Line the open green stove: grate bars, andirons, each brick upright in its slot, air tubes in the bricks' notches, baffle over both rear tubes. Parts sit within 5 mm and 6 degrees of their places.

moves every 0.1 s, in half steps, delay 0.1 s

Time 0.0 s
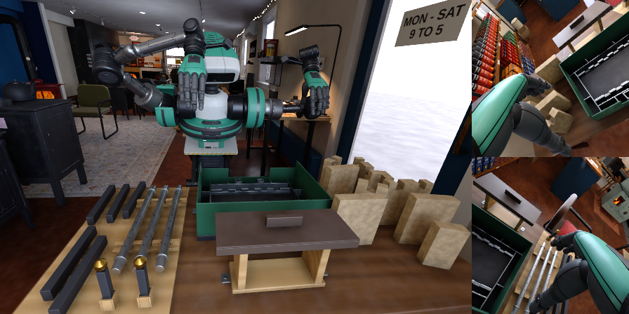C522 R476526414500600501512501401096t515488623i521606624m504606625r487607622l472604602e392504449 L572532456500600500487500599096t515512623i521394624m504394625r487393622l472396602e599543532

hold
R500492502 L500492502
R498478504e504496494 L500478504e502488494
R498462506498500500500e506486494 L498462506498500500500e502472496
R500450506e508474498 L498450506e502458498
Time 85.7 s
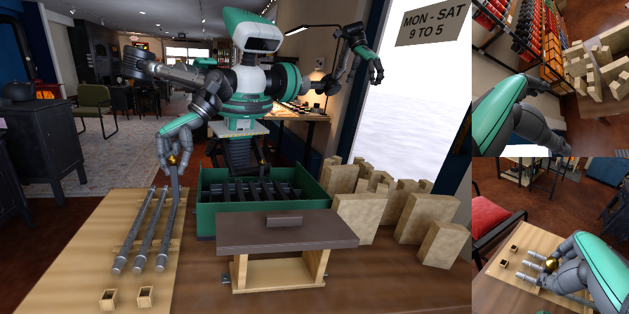C522 R473555365505594465401500487003t515533624i516559626m507545563r490542556l478541551e426500431 L629506485500600499458501591096t515512623i521394624m504394625r487393622l472396602e631516567

R563496595e520484493
R565496593e527484489
R565496593e538466490
R563496595e550448493
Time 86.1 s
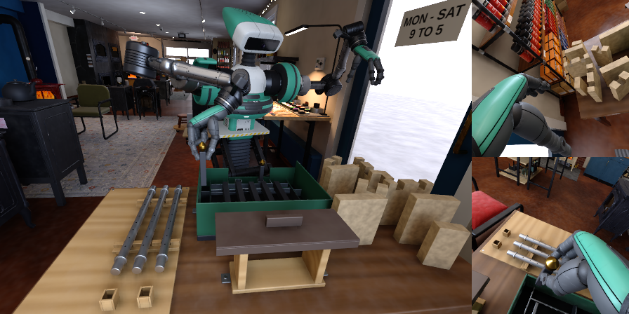C522 R485554382505594465401500487003t515533624i516559626m507545563r490542556l478541551e430497430 L629506485500600499458501591096t515512623i521394624m504394625r487393622l472396602e632516567

R563496595502500500500e558444495
R563494595e568438501
R563496595e576438504
R559496595e579438512
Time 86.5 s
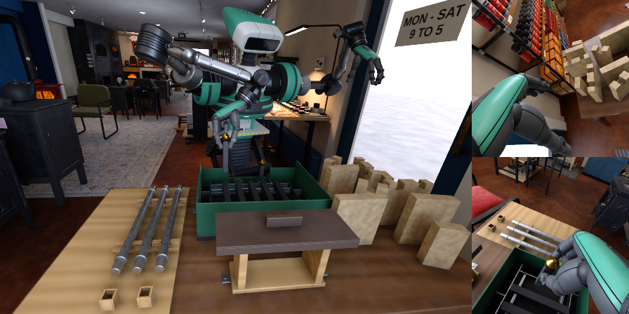C522 R498553403505594465401500487003t515533624i516559626m507545563r490542556l478541551e442485429 L629506485500600499458501591096t515512623i521394624m504394625r487393622l472396602e632516567

R553496595e575454512
R536498588e557468511
R518498575e541464520
R505498556e525468519
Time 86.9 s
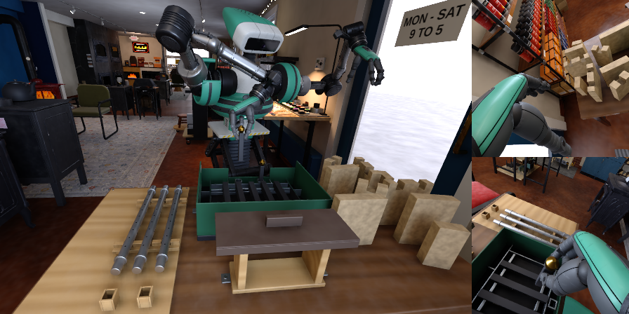C522 R509552424504594465401500487003t515533624i516559626m507545563r490542556l478541551e459473433 L629507485500600499458501591096t515512623i521394624m504394625r487393622l472396602e632516567

R500502544
R498514544
R496532548502498500500
R500562534
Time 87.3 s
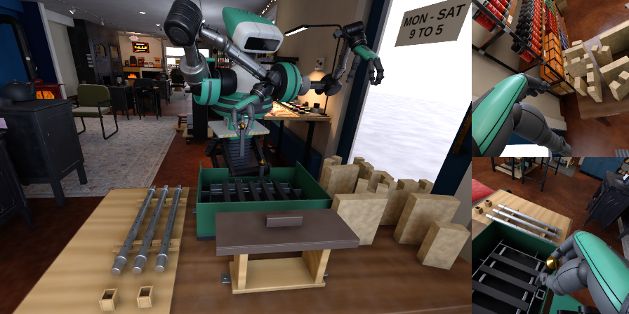C522 R509554435504594466401500487003t515533624i516559626m507545563r490542556l478541551e464471433 L629506485500600499458501591096t515512623i521394624m504394625r487393622l472396602e631516567

R501586518
R500586506
R500570502
R500546502
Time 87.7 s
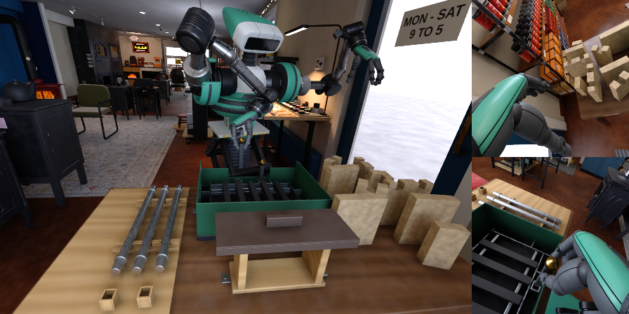C522 R509571438505594466401500487003t515533624i516559626m507545563r490542556l478541551e474479429 L629507485500600499458501591096t515512623i521394624m504394625r487393622l472396602e631516567

R498524502e505520490
R498508500
R500500500
hold
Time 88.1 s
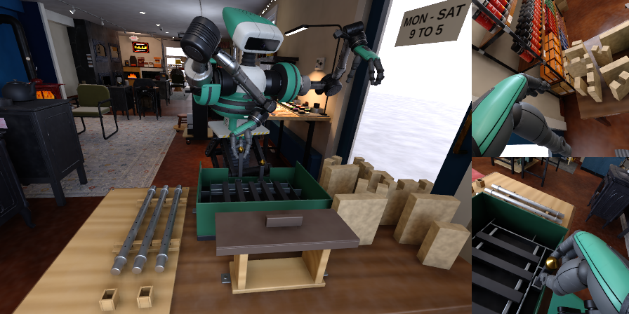C522 R508576438505594466401500486003t515533624i516559626m507545563r490542556l478541551e475482428 L629506485500600499458501591096t515512623i521394624m504394625r487393622l472396602e632516567

hold
R498506500500502502500
R496514500500504502500
R498522500502504502500
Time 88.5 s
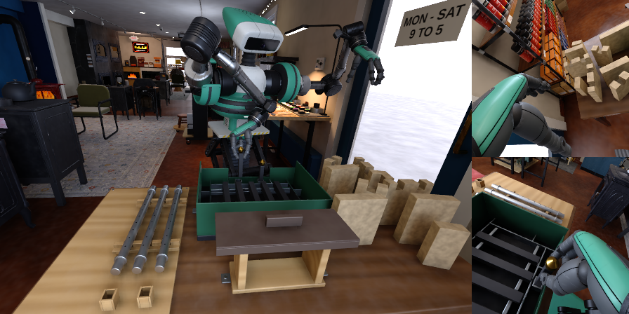C522 R508577438504594466401499487003t515533624i516559626m507545563r490542556l478541551e476483427 L629506485500600499458501591096t515512623i521394624m504394625r487393622l472396602e632516567

R498526502502504504500
R498524502
R500518500
R500510500
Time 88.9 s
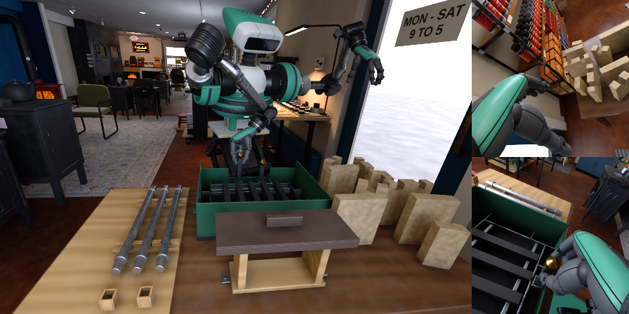C522 R508583438501594467401497490003t515533624i516559626m507545563r490542556l478541551e479487426 L629506485500600499458501591096t515512623i521394624m504394625r487393622l472396602e632516567

hold
hold
R500504502
R500512502
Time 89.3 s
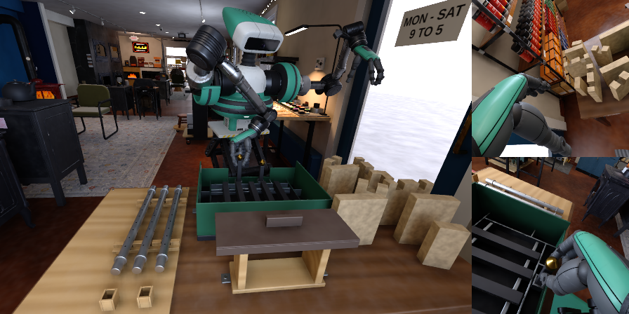C522 R508584438501594467401498490003t515533624i516559626m507545563r490542556l478541551e480488426 L629506485500600499458501591096t515512623i521394624m504394625r487393622l472396602e632516567

R500518500
R500520500
R500518500
R498514500t502513496i502487495r500501500
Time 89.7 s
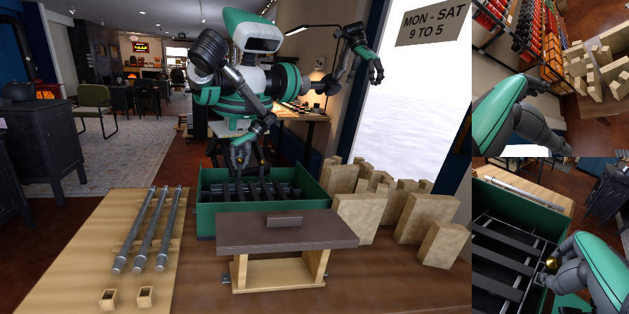C522 R508588438501594467401498490003t515533624i516559626m507545563r490542556l478541551e482491426 L629506485500600499458501591096t515512623i521394624m504394625r487393622l472396602e632516567

R500508500t501504499i501495499
Rt500499500i500501500r500499500
Rt500499500i500501500r500499500
Rt500498500i500502500
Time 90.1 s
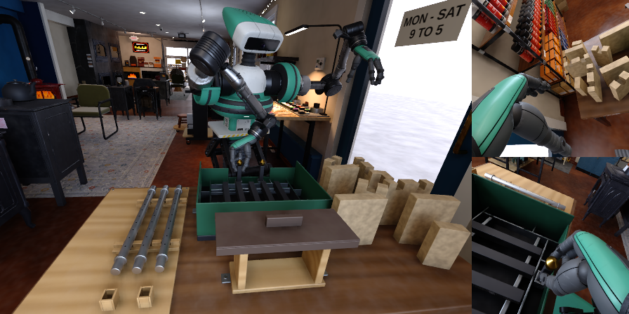C522 R508590438501594467401498490006t515532624i516560626m507545563r490542556l478541551e482491425 L629506485500600499458501591096t515512623i521394624m504394625r487393622l472396602e632516567

Rt500498500i500502500
Rt500495500i499506500m500500502r500500501l500499501
Rt500492500i499510499r500498503l501498503
Ri500508499m500499507r500499506l501499505
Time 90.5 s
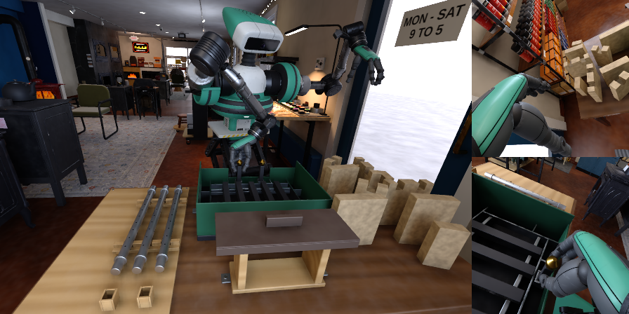C522 R508590438501594467401498490012t515528624i515565626m507545564r490541557l478541552e482491425 L629506485500600499458501591096t515512623i521394624m504394625r487393622l472396602e632516567

Ri500504500m500499504r500499504l501499504
Rm500500506
Rm500500505r500500502l500500502
Rr500500502l500500502
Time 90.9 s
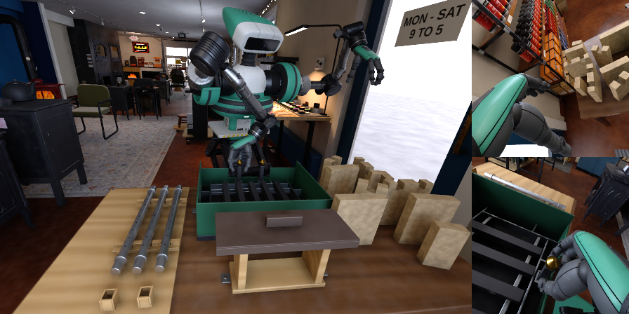C522 R508590438501594467401498490020t515523624i515571626m507544571r490540562l479539556e482491425 L629506485500600499458501591096t515512623i521394624m504394625r487393622l472396602e632516567

Rr500500502
Rm500500501r500500502l500500502
Rr500500502
Rr500500502
hold
Lr500502500
Li501500500m501500500r500520501l501508504
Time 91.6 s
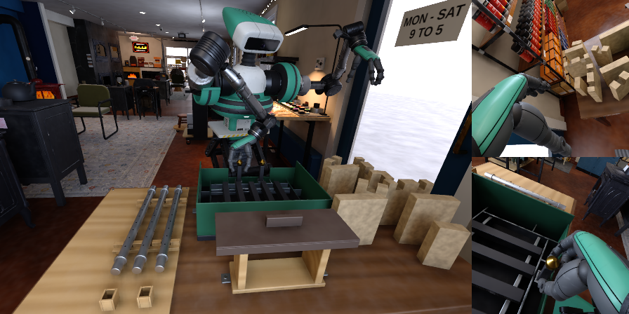C522 R508590438501594467401498490020t515523624i515571626m507543574r490540566l478539559e482491425 L629506485500600499458501591096t515512623i521394624m504394625r487394622l472396602e632516567

Li502500500r501551487l503537506
Li502500500m502500500r502561457l507561486
Lr502540448l506552460
Ll504524457
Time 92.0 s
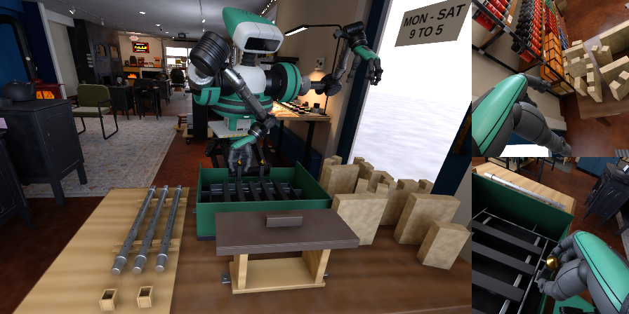C522 R508590438501594467401498490020t515523624i515571626m507543574r490540566l478539559e482491425 L629506485500600499458501591096t515512623i523394624m506394625r489459582l478458588e632516567

Lr501501488l500503472
Lr500500498l500500492
Lr500500498l501500498
L500500500l501500498
L500502498500502500500r500500498l500499497
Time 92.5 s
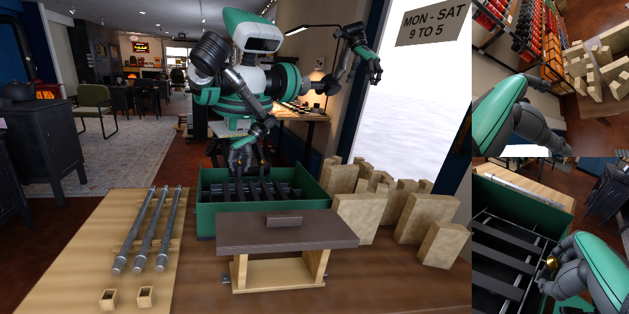C522 R508590438501594467401498490020t515523624i515571626m507543574r490540566l478539559e482491425 L629506485500600499458501591096t515512623i523394624m506394625r490460568l479462561e632516567

L498506496500504502500r500500498l500500499
L498508494502508502500l500500499
L500510492502510502500
Re500498500 L498514490502512504500e502510494
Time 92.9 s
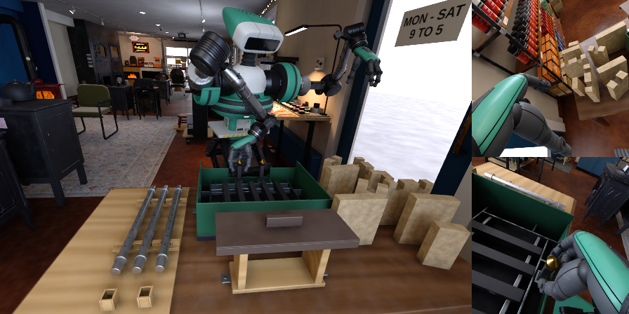C522 R508590438501594467401498490020t515523624i515571626m507543574r490540566l478539559e482491425 L629508483499600500463500593096t515512623i523394624m506394625r490460566l479461559e632516567

L495516486502514504500e503514490
L495518484500516504500e502512494
L493520482500518504500e502512492
L491522480502520504500e503510490
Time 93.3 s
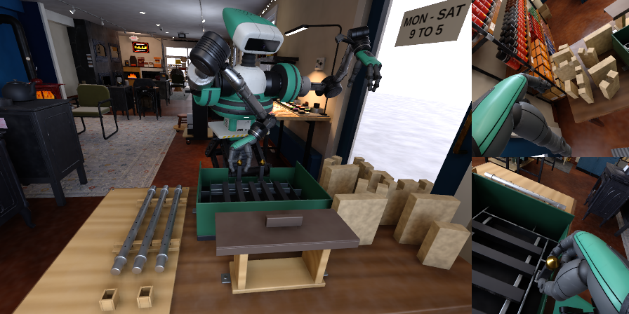C522 R508590438501594467401498490020t515523624i515571626m507543574r490540566l478539559e482491426 L627512480496600501474498597096t515512623i523394624m506394625r490460566l479461559e632519565

R498502502 L489526477502524504500e503510490
L487526473500526506500e503510488
L485528471498526506500e505516482
L482530469498526506500e505516482
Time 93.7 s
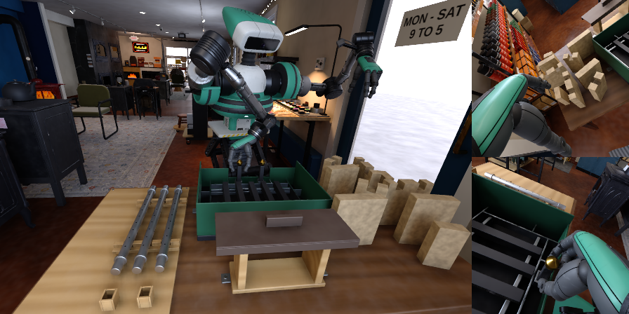C522 R508590439501594467401498490020t515523624i515571626m507543574r490540566l478539559e482491425 L624518474493600503494496600096t515512623i523394624m506394625r490460566l479461559e633521562

L480528469498528504500e505512480
L476526467498530504500e505508480
L472530465496532506500e505512478
L472528463496530504500e507508472
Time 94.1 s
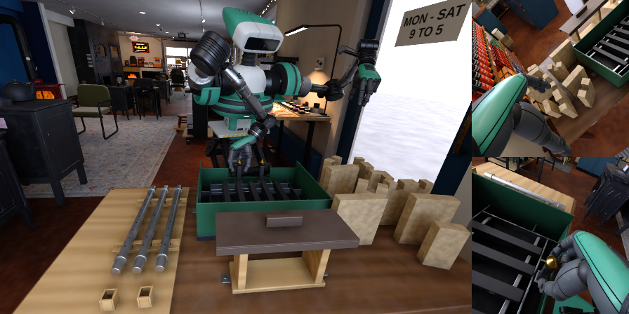C522 R508590439501594467401498490020t515523624i515571626m507543574r490540566l478539559e483491426 L619525467490599503516498599096t515512623i523394624m506394625r490460566l479461559e634523558

L470532463496530504500e506506470
L470530463496530502500e505502478
L468528466496530502500e505496476
L466528470496528500500e505492476
